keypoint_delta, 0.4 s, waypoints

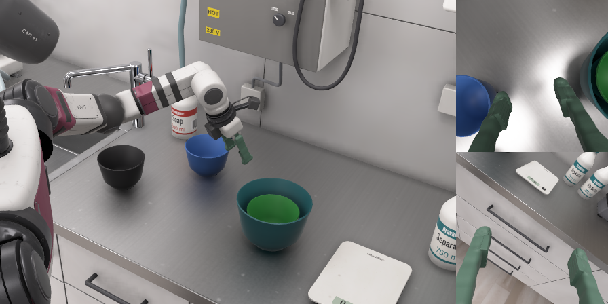R 188 809 494, 31 50 81, 95 -23 -22, 100. L 54 788 1228, 35 91 23, 55 0 -83, 57. Camera 1901, 2 54 84, 100 -4 0

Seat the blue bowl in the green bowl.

R500500500500500500499500499 L426535621504496536478496513
